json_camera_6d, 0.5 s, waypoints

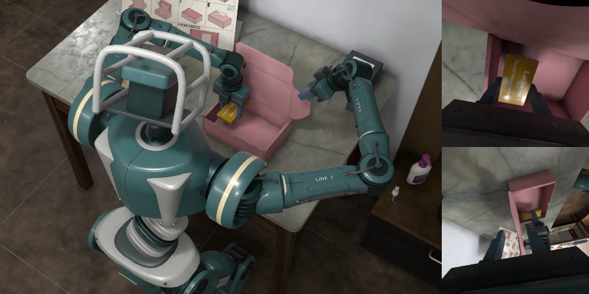R 253 -165 1743, -50 15 85, -60 65 -47, 44. L 34 -119 1910, 0 58 81, 81 48 -35, 55. Base. Camera 1569, -1 -58 -82
{"right": {"position": [0.253, -0.165, 1.743], "rotation": [0.627, 0.741, 0.240, -0.595, 0.655, -0.466], "gripper": 0.044}, "left": {"position": [0.034, -0.119, 1.910], "rotation": [0.591, -0.657, 0.469, 0.807, 0.478, -0.347], "gripper": 0.055}, "base": [0.000, 0.000, 0.000]}

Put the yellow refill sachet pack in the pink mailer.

{"right": {"position": [0.253, -0.165, 1.743], "rotation": [0.627, 0.741, 0.240, -0.595, 0.655, -0.466], "gripper": 0.044}, "left": {"position": [0.037, -0.082, 1.957], "rotation": [0.589, -0.659, 0.467, 0.808, 0.478, -0.344], "gripper": 0.066}, "base": [0.000, 0.000, 0.000]}
